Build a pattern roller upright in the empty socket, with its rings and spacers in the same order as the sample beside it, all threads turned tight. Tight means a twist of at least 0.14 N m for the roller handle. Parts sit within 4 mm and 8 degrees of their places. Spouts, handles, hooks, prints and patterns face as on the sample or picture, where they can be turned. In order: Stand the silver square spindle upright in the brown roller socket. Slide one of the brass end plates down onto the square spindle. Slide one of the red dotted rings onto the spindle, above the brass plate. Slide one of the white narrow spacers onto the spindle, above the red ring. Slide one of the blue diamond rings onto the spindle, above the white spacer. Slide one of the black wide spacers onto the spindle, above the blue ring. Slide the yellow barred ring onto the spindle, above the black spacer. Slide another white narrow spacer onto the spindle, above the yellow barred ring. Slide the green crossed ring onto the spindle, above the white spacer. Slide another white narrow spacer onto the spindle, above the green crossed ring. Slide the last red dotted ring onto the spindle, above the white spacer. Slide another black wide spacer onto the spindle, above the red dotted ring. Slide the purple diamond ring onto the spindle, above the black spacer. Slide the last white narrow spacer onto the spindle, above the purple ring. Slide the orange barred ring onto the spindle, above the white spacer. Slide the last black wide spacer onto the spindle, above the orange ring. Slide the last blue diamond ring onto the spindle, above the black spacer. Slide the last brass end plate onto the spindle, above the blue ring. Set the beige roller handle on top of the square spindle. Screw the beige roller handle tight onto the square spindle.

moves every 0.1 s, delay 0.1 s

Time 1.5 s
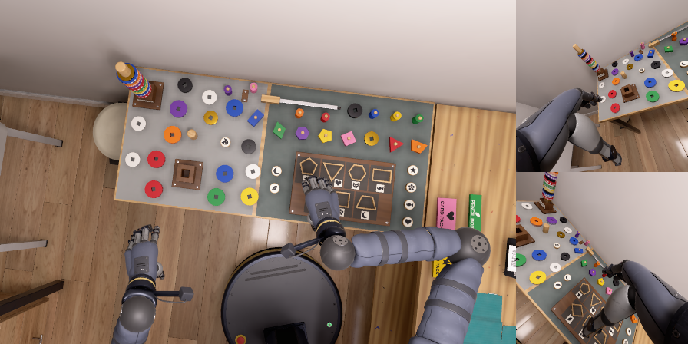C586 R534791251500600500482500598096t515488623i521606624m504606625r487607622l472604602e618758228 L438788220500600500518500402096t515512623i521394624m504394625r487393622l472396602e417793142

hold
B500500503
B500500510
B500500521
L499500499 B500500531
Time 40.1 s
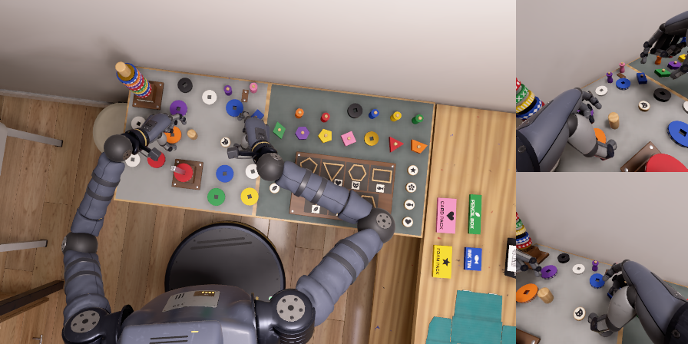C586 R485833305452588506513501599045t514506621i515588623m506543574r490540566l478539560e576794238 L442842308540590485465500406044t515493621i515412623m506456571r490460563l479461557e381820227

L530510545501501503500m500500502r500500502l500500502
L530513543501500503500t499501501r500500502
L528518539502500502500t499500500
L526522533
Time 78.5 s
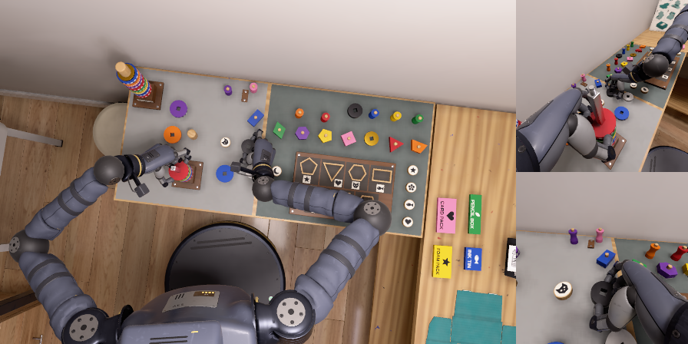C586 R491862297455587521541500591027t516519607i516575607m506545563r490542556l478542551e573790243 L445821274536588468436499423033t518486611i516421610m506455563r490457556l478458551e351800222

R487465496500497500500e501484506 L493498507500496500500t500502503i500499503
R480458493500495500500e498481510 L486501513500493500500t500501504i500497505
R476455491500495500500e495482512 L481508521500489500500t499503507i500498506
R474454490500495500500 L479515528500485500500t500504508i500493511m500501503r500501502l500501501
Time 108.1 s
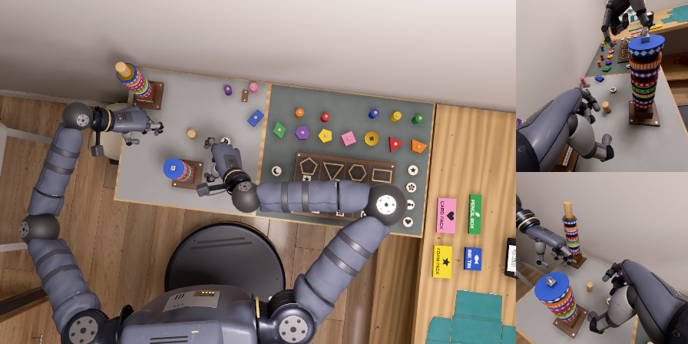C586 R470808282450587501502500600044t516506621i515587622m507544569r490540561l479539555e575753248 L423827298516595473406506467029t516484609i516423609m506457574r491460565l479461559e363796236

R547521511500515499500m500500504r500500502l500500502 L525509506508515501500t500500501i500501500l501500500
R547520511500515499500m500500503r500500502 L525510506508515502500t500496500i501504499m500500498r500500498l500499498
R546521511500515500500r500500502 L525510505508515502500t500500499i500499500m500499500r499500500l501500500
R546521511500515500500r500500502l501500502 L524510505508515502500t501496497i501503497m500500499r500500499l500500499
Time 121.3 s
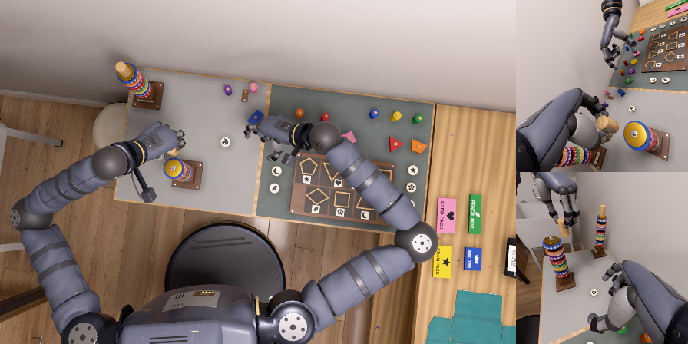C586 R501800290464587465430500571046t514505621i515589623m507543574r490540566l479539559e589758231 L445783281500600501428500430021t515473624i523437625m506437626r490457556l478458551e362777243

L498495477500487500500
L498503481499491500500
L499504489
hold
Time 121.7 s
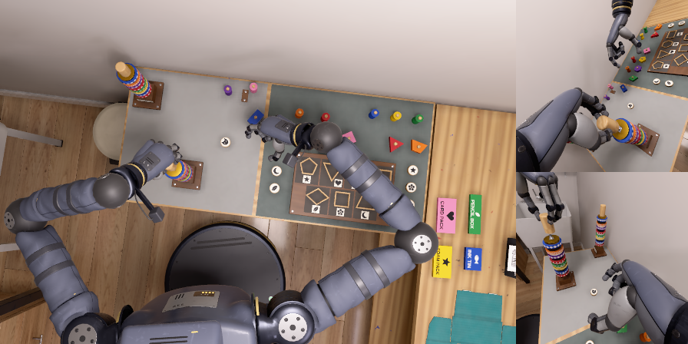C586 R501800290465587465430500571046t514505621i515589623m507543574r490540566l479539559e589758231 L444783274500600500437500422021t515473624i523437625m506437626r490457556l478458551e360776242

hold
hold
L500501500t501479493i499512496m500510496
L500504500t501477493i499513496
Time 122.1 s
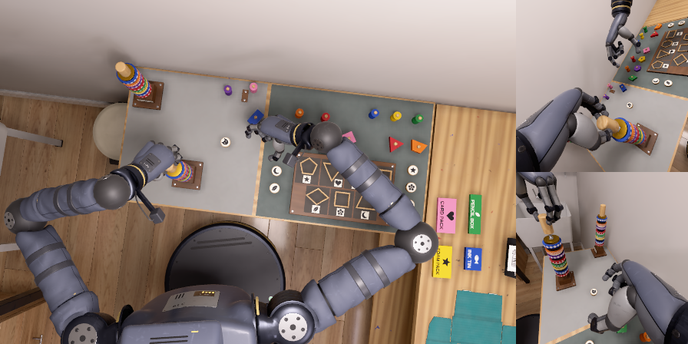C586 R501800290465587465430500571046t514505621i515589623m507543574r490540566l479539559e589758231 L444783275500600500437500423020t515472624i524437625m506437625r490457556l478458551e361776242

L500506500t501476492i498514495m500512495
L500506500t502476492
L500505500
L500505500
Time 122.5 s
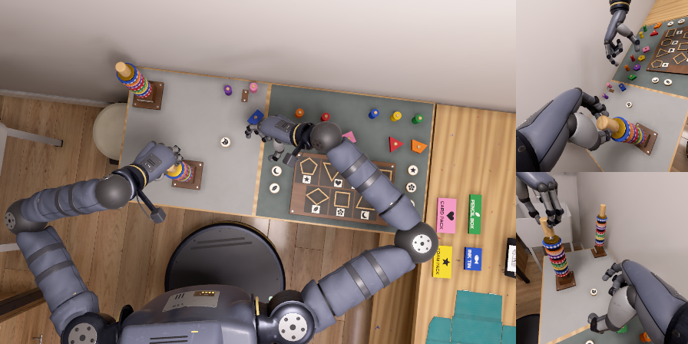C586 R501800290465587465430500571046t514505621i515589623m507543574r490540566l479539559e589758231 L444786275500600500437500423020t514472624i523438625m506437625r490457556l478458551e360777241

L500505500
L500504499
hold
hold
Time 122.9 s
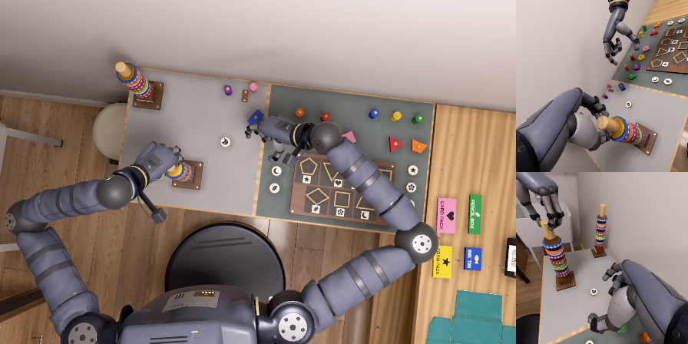C586 R501800290465587465430500571046t514505621i515589623m507543574r490540566l479539559e589758231 L444787274500600500437500423020t514472624i523438625m506437625r490457556l478458551e360778241

R500500501
hold
L499502500500506500500
L499502500500516500500
L500502500499530500500t504475492
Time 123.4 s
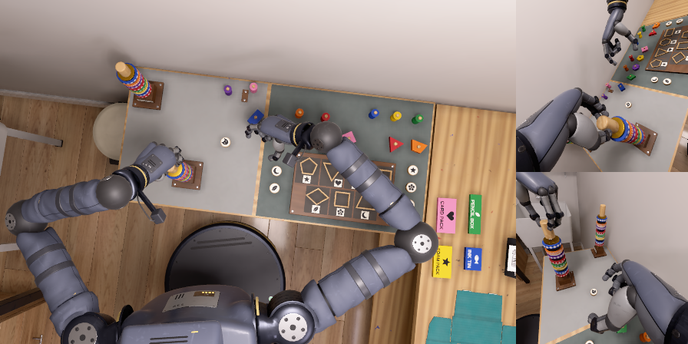C586 R501800290465587465430500571046t514505621i515589623m507543574r490540566l479539559e589758232 L444787274500600501428500430020t515472624i523438625m506438625r490457556l478458551e359779240

L500502499499542501500
L500502500500548500500
L500502500500550499500
L500502499499551500500
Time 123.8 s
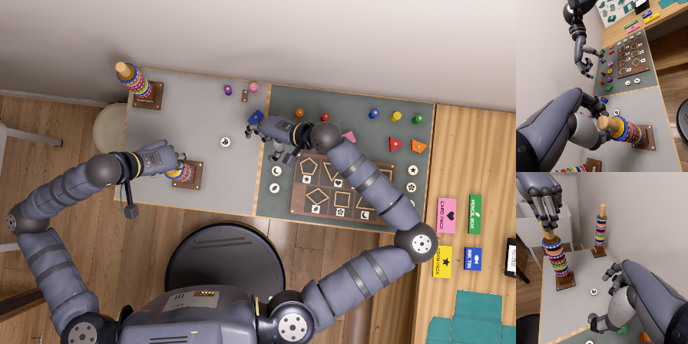C586 R501800290465587465430500571046t514505621i515589623m507543574r490540566l479539559e589758232 L444787274500600500402500481020t516473624i523438625m506438625r490457556l478458551e362781242

L500502499500551500500
L500502499500544500500e523491515
L500502500499534500500t501475492m500510496e514483511
L499502500499521500500e508486507
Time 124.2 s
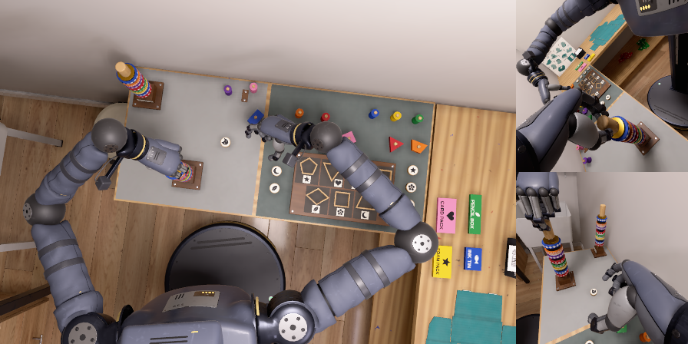C586 R501800290465587465430500571046t514505621i515589623m507543574r490540566l479539559e589758232 L444787274500600500412500548020t516473624i523438625m506438625r490457556l478458551e371777248

L499502499500509500500
hold
hold
L500500500
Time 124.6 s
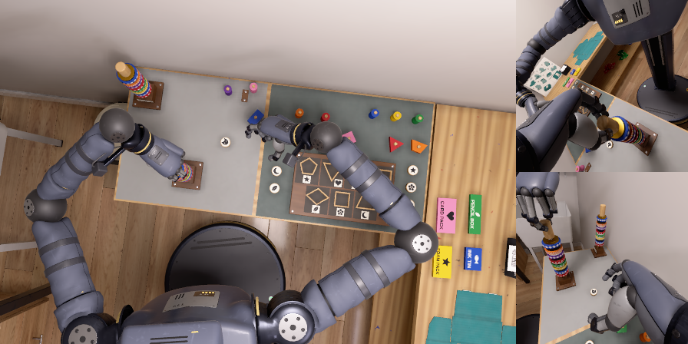C586 R501800290465587465430500571046t514505621i515589623m507543574r490540566l479539559e589758232 L444787274500600500419500559020t516473624i523438625m507438625r490457556l478458551e372775249

hold
hold
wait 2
L500501500500499500500t500486496i499507498m499506498
L500502500500497500500t500499500i500501500m500501500
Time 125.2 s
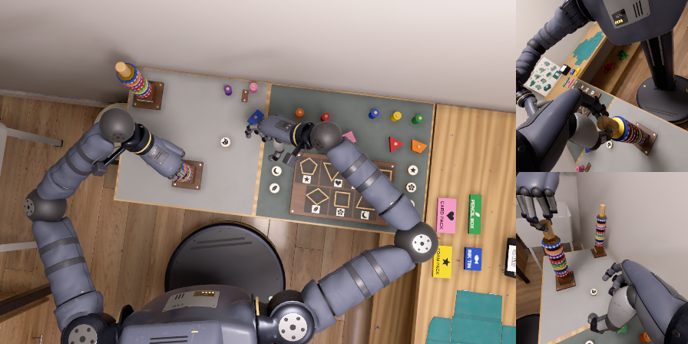C586 R501800290465587465430500571046t514505621i515589623m507543574r490540566l479539559e589758232 L444787274500600500418500558021t516473624i523438625m506438625r490457556l478458551e372775249

L500502500500489500500t500501500i500499500m500499500
L500502500500478500500t501502500i500497500m501497500
L499501500500466500500t501503500i500496500m500496500
L498500500500456500500t500506500i500493500m500491500r500501502l500501501
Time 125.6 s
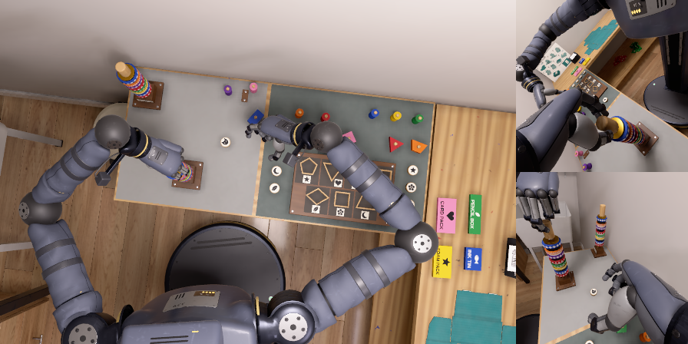C586 R501800290465587465430500571046t514505621i515589623m507543574r490540566l479539559e589758232 L444788274499600500404499530026t516476625i523435625m507435626r490457556l478458551e366777245

L499500499500452499500i500492500m500491500l500502504
L500500499500452499500t499502500m500494500r500502506l501503504
L501499500500452500500r500501504l501501505
L501499500500452500500
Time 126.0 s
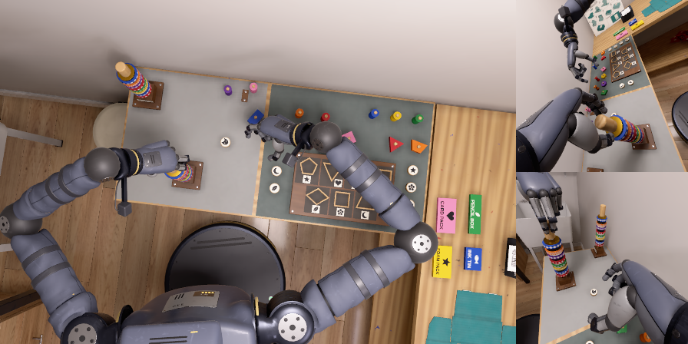C586 R501800290465587465430500571046t514505621i515589623m507543574r490540566l479539559e589758232 L444788274499600500413499450039t515480625i524427625m507427626r490459562l479461556e356775239

L501500500500452500500r500500502l500500503
L500500500500451500500r500500502
L500499500500451499500r500500502l500500502
L501499500500453499500r500500502e523482518
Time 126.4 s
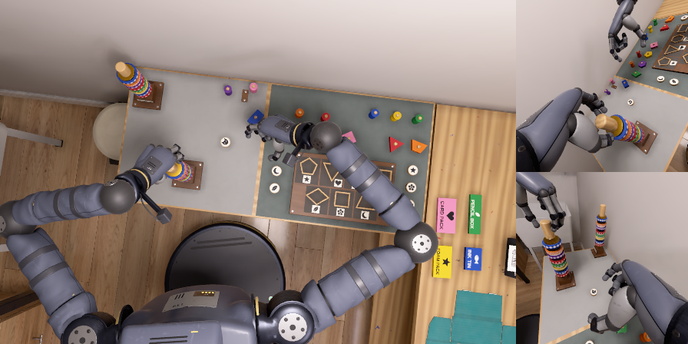C586 R501800290465587465430500571046t514505621i515589623m507543574r490540566l479539559e589758232 L444787274500600500461500408038t515480625i523427625m507427626r490459564l478461558e359769242

L501500500500462500500r500500502l501500501e523476516
Re500502500 L500500500500472501500e516472511
L500500500500485501500r500501501
hold
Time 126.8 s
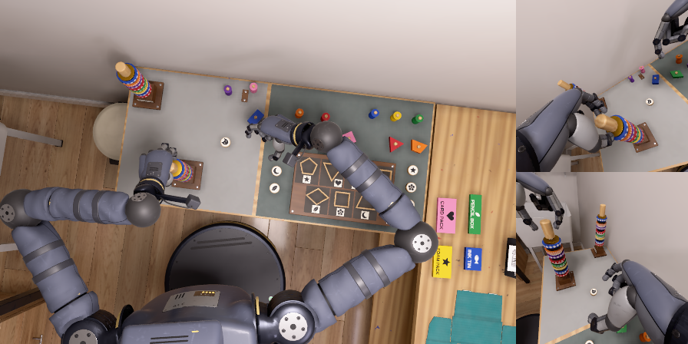C586 R501800290465587465429500571046t514505621i515589623m507543574r490540566l479539559e589758232 L444787274500600501503501400038t515480625i523427625m507427626r490459566l479461559e366760247

L499500500
hold
hold
hold
L500499500500501500500t500491500i500508500m500509500e497493498
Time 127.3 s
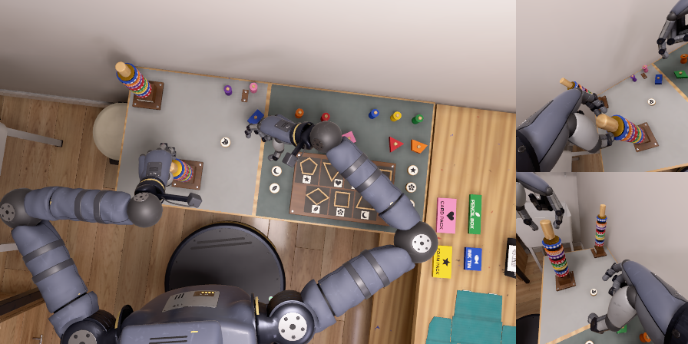C586 R501800290465587465430500571046t514505621i515589623m507543574r490540566l479539559e589758232 L444787274500600500503500400038t515480625i523427625m507427626r490460566l479461559e366760247

L500498501500502500500t500487500i500512500m500513500e495489497
L500499501500502500500t500487500i500512500m500513500e497492498
L500500500500503500500t500497499i500501500m499502499e495493497
L499500499500503500500t501487495i499502498m499504496r500499498l500500499
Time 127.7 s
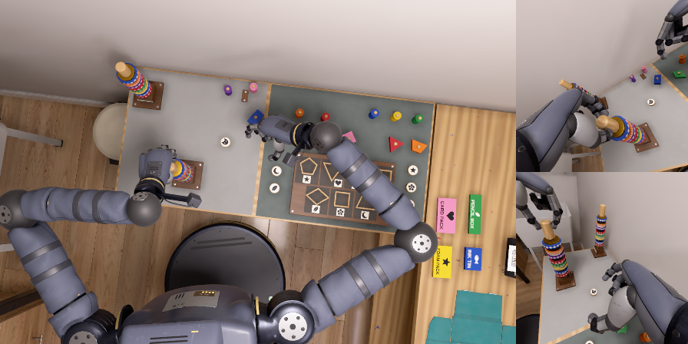C586 R501799290465587465430500571046t514505621i515589623m507543574r490540566l479539559e589758232 L444787274500600500500500400022t515473626i524436626m507436627r490460566l479461559e364756246

L500500499499504500500t502478492i499506497m499508495r500500497l500500497
L500500500500512500500t502477492i498510497m500511495r500500497
L500499500500522499500t502478492i498512496m500513495r500500497l501500497
L499499500500535499500r500500497
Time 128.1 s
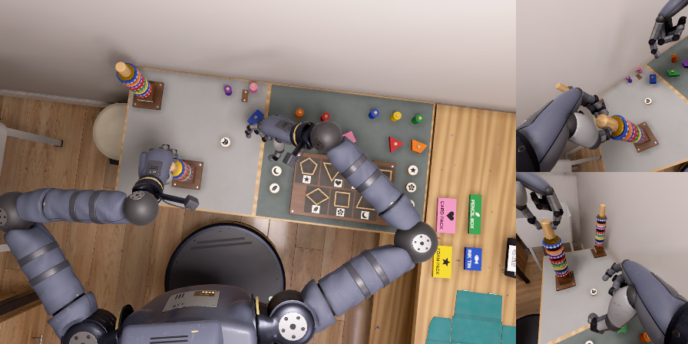C586 R501800290465587465430500571046t514505621i515589623m507543574r490540566l479539559e589758232 L444787274500600500486500401020t516470624i523435625m506435625r490460563l479461557e360757243

L499499500500545500500t500481494i499510497m499510496r500500497l501499498
L499499500500549500500t500479493i499511497m499511496r500500497l500500498
L500500500500550500500t500478492l500500498
L501500500500551499500r500499497l500500498
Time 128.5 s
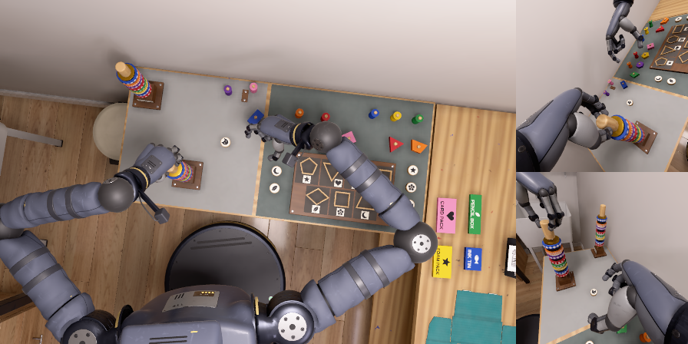C586 R501800290465587465430500571046t514505621i515589623m507543574r490540566l479539559e589758232 L444787274499600500421499439020t517470624i524435625m505436625r491460559l479460554e352764237

L500499500500551499500t499478492l500499498
L500499500500550500500
L500500500500550500500
L501500500500551500500r499499499l500499499
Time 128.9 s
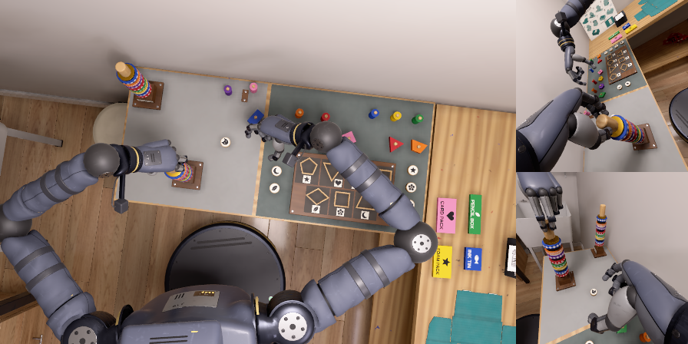C586 R501800290465587465430500571046t514505621i515589623m507543574r490540566l479539559e589758232 L444787274500600500400500501020t516470624i524435625m505436625r491459557l479459552e359769242

L501499500500549500500e532499520
L501499500500540500500
L500499499501529500500t499478492r500498499
L500499499501516500500
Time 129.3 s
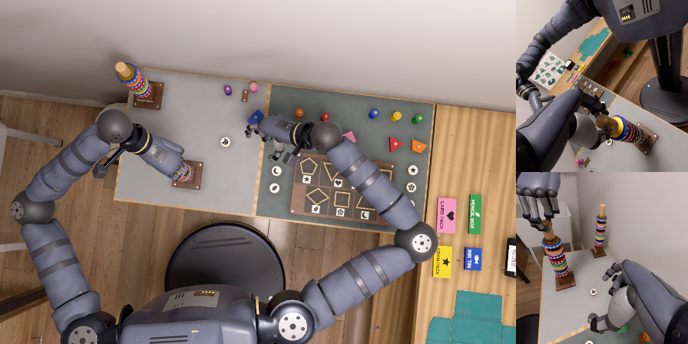C586 R501800290465587465430500571046t514505621i515589623m507543574r490540566l479539559e589758232 L444787274500600499421501562020t516470624i524435625m505435625r490458556l478458551e371769249

hold
hold
hold
hold
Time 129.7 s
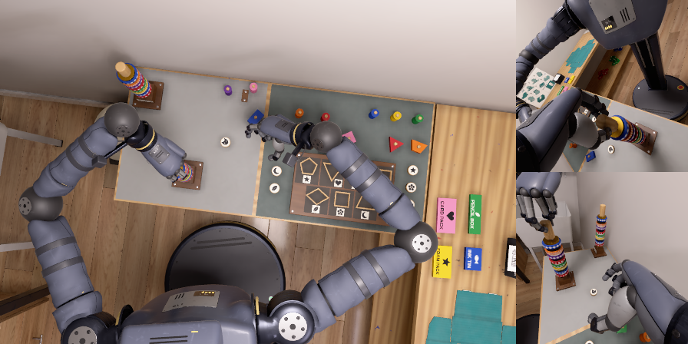C586 R501800290465587465430500571046t514505621i515589623m507543574r490540566l479539559e589758232 L444787274500600500427500568020t515470624i524435625m505435625r490457555l478458551e372769250

hold
L499499499
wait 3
L500499500500499500500t500489497i499506499m500506498
L500499500500496500500t501500500i500501500m500501500
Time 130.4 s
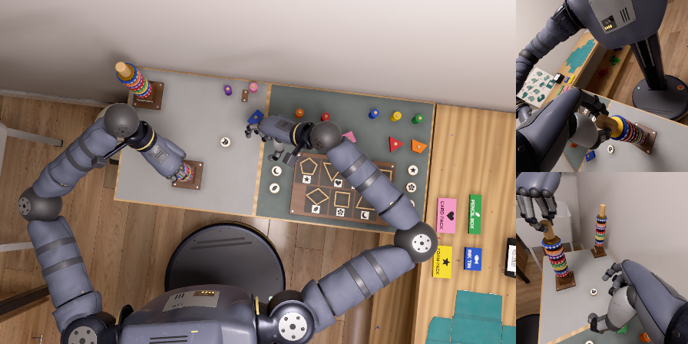C586 R501800290465587465430500571046t514505621i515589623m507543574r490540566l479539559e589758232 L444787274500600500427500568020t515470624i524436625m505435625r490457555l478458551e372769250

L500499499500488500500t500501500i500498500m500499500
L500499499500478500500t500502500i500497500m500497500
L499499499500465500500t500502500i500496500m500496500e474498486
L499500500500454500500t500507500i500493500m500493500r500501502l500501501
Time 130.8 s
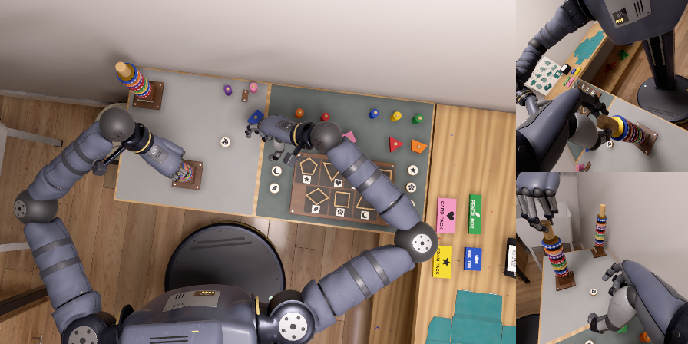C586 R501800290465587465430500571046t514505621i515589623m507543574r490540566l479539559e589758232 L444787274500600500408500540026t515473624i524432625m505432626r490457555l478458551e364769245

L499500500500450500500i500495500r500502506l501503503
L500500499500450500500m501496500r500501504l501502505
L501500499500449500500r500503504
L501500499500449499500r500501505l500500502
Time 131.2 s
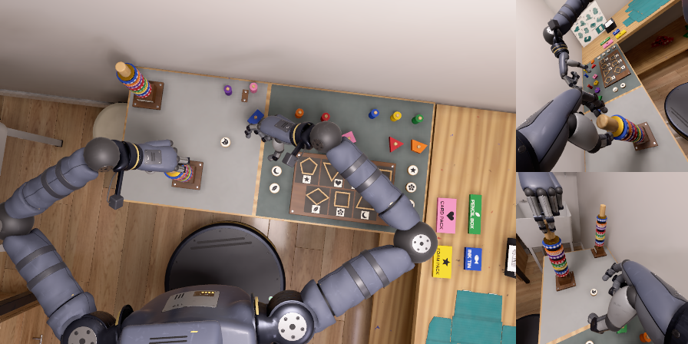C586 R501800290465587465430500571046t514505621i515589623m507543574r490540566l479539559e589758232 L443787274499600500403499474037t514479624i524427625m506427626r490459560l479461555e353766237

L501499500500450499500l500500502
L500499500500450500500r500499503
L500500500500449500500r500500502l500500502e518480514
L501500501500448500500
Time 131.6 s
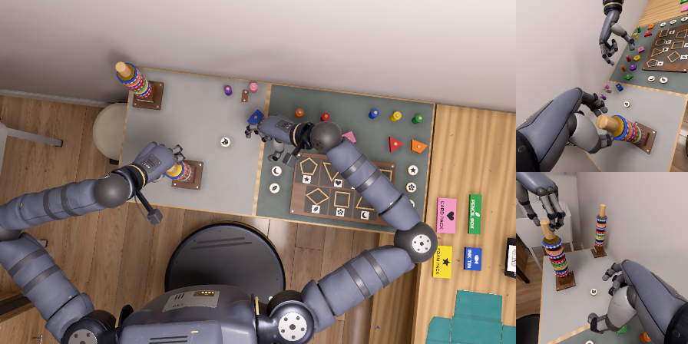C586 R501800290465587465430500571046t514505621i515589623m507543574r490540566l479539559e589758232 L443787274500600500448500415038t514480624i524427625m506426626r490460565l478461557e355759239

L501500500500449500500l500500502e535476522
L501500500500449500500e538460518
L501499500499449500500e541443511
L500499500499449501500e545437504
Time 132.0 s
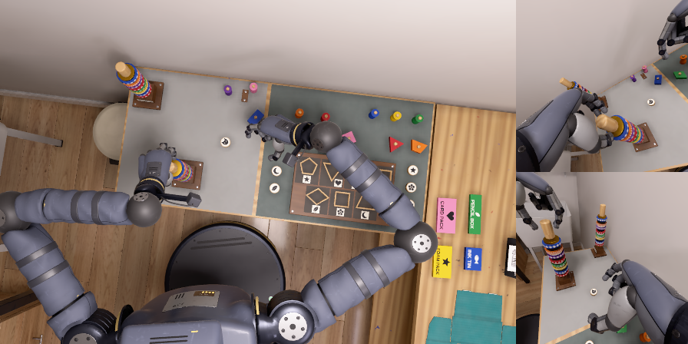C586 R501800290465587465430500571046t514505621i515589623m507543574r490540566l479539559e589758232 L444787274501600500522500403038t514480624i524427625m506426626r490460566l478461559e371742247

L500500500500449501500e548439497
L500499500500451501500e548446491
L500499500500460500500e540460489
L500499500500471500500e528474491
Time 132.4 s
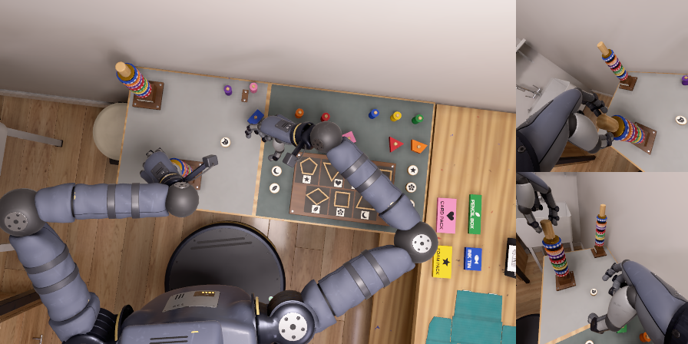C586 R501800290465587465430500571046t514505621i515589623m507543574r490540566l479539559e589758232 L444787274500600500582500443038t514480624i524427625m506426626r490460566l478461559e390719244

L499499500500485500500
L499500500500495500500
hold
hold
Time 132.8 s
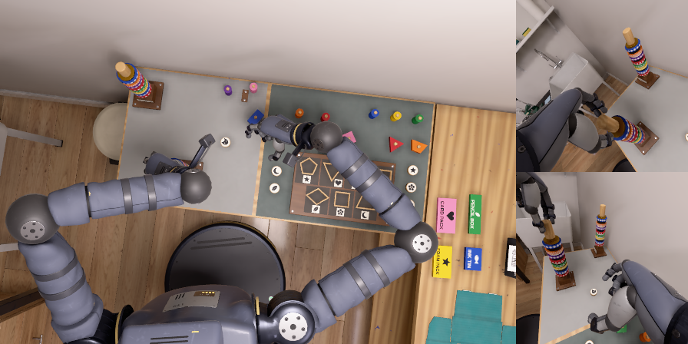C586 R501800290465587465430500571046t514505621i515589623m507543574r490540566l479539559e589758232 L444787274500600500592500461038t514480624i524427625m506426626r490460566l478461559e394716243

hold
hold
L500500500500502500500t501492500i499509500m500509499
L500500500500503500500t501488500i499512500m500513499
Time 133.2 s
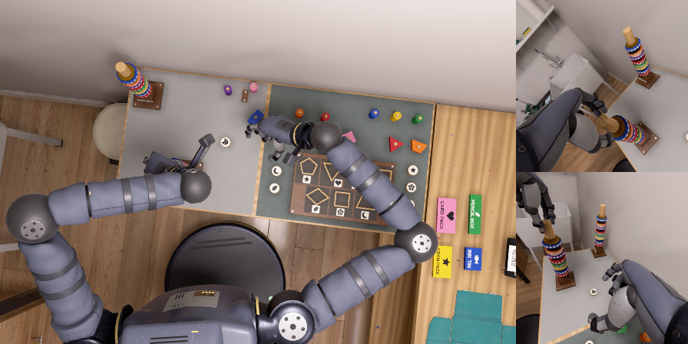C586 R501800290465587465430500571046t514505621i515589623m507543574r490540566l479539559e589758232 L444787274500600500592500460035t515478624i524429626m506428626r490460566l478461559e394716243

L499500500500503500500t500488500i500512500m500513500
L500499499500503499500t500497500i500501500m500505500
L500500499t501492497i499504498m500502498r500500499
L500500500500504500500t501482494i498508497m500505496r500500497l501500497
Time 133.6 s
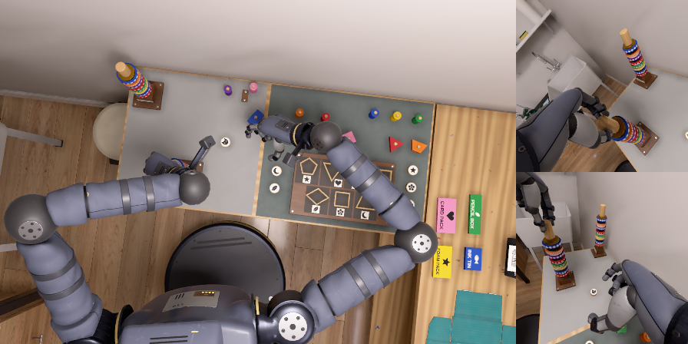C586 R501800290465587465430500571046t514505621i515589623m507543574r490540566l479539559e589758232 L444787274500600500590500457023t515474625i524436626m506437626r490460566l478461559e393716243

L500500500500513500500t502475491i498512496m499510495e494496496
L500499500500522500500r500500497
L499499499500535500500i498514496m499511496r500500497l501499498
L499499500500545500500r500500497l501499498
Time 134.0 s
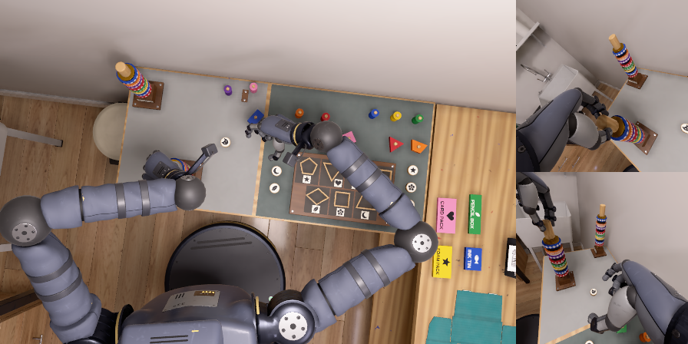C586 R501800290465587465430500571046t514505621i515589623m507543574r490540566l479539559e589758232 L444787274500600500576500435020t516471624i524436626m506436625r490460562l479461556e386716241

L499499500500549500500r500500497l500499498e456508488
L499500499500550499500
L500500499500550499500t501477492r500499497l500500498e451519484
L500500500500550500500
